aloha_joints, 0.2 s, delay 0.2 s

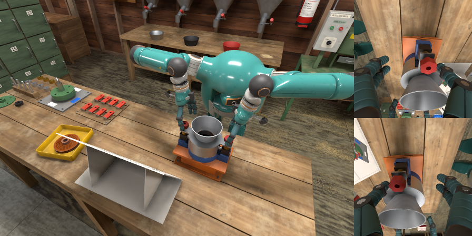R joints 132 68 -76 107 118 -86 -111, 462 -98 195, 0 20 -98, -100 0 0, 99, tips 0 -59 145, 12 58 147, -12 58 147. L joints 143 69 -91 107 -58 79 66, 463 95 194, 1 -21 -98, 100 0 1, 99, tips 0 59 145, 12 -58 147, -12 -57 147. Torso joints 372. Base. Camera 1025 134 726, -68 -34 -66, -44 90 -1
[2.488, 1.209, -1.587, 1.870, -1.005, 1.372, 1.147, 0.79, 0.000, 0.059, 0.145, 0.012, -0.058, 0.147, -0.012, -0.057, 0.147, 2.297, 1.193, -1.325, 1.862, 2.052, -1.508, -1.932, 0.79, 0.000, -0.059, 0.145, 0.012, 0.058, 0.147, -0.012, 0.058, 0.147, 0.372, 0.000, 0.000, 0.000]

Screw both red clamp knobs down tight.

[2.510, 1.195, -1.569, 1.945, -0.998, 1.347, 1.238, 0.79, 0.000, 0.058, 0.145, 0.012, -0.058, 0.147, -0.012, -0.058, 0.147, 2.291, 1.269, -1.301, 1.966, 2.071, -1.507, -1.897, 0.73, 0.000, -0.058, 0.145, 0.012, 0.058, 0.146, -0.012, 0.058, 0.146, 0.372, 0.000, 0.000, 0.000]
